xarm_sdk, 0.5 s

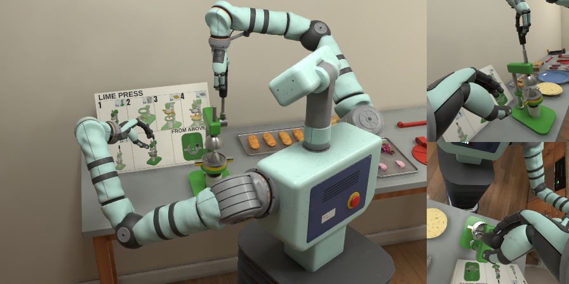R 445 -52 419, 27 -38 -89, -52 72 -46, 36, tips 13 15 104, 18 64 105, 3 64 105. L 461 224 299, -27 -58 -77, -61 72 -34, 27, tips 12 -19 104, 18 -59 105, 4 -59 105. Base. Camera -635 851 1103, 66 -52 -54, -62 -78 0
right.set_servo_cartesian([444.5, -52.1, 419.3, -152.5, -0.2, -144.2])
right.set_gripper_position(383)
right.move_thumb(12.7, 14.9, 104.4)
right.move_index(17.7, 63.6, 105.4)
right.move_middle(2.9, 63.9, 105.2)
left.set_servo_cartesian([460.7, 223.9, 299.3, -156.1, -33.1, -153.5])
left.set_gripper_position(285)
left.move_thumb(12.3, -19.3, 104.4)
left.move_index(17.5, -58.6, 105.5)
left.move_middle(3.8, -59.2, 104.9)
base.move(0.0, 0.0, 0.0)

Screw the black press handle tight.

right.set_servo_cartesian([445.3, -53.8, 419.8, -152.3, -0.2, -76.5])
right.move_thumb(12.5, 14.7, 104.4)
right.move_index(17.7, 63.2, 105.4)
right.move_middle(2.9, 64.0, 105.2)
left.set_servo_cartesian([460.6, 223.6, 299.4, -156.2, -33.0, -153.4])
left.set_gripper_position(287)
left.move_thumb(12.2, -19.4, 104.4)
